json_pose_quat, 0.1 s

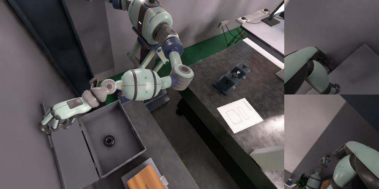R 320 -67 512, -8 99 -7, 100 8 -3, 96, tips 15 -12 123, 21 106 124, 4 106 125, -13 107 122. L 738 486 317, 66 20 -72, -74 0 -68, 38, tips 15 -20 125, 24 -74 125, 6 -72 125, -10 -40 66. Camera 585 726 782, -31 -40 -86, -86 51 8
{"right": {"position": [0.320, -0.067, 0.512], "rotation": [0.508, -0.505, -0.530, -0.454], "gripper": 0.096, "thumb": [0.015, -0.012, 0.123], "index": [0.021, 0.106, 0.124], "middle": [0.004, 0.106, 0.125], "ring": [-0.013, 0.107, 0.122]}, "left": {"position": [0.738, 0.486, 0.317], "rotation": [0.321, -0.682, 0.629, -0.188], "gripper": 0.038, "thumb": [0.015, -0.020, 0.125], "index": [0.024, -0.074, 0.125], "middle": [0.006, -0.072, 0.125], "ring": [-0.010, -0.040, 0.066]}}

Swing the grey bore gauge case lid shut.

{"right": {"position": [0.322, -0.066, 0.512]}, "left": {"position": [0.735, 0.486, 0.314], "rotation": [0.319, -0.683, 0.630, -0.186], "gripper": 0.039, "thumb": [0.015, -0.019, 0.124], "index": [0.024, -0.073, 0.125], "middle": [0.006, -0.075, 0.126], "ring": [-0.010, -0.040, 0.065]}}
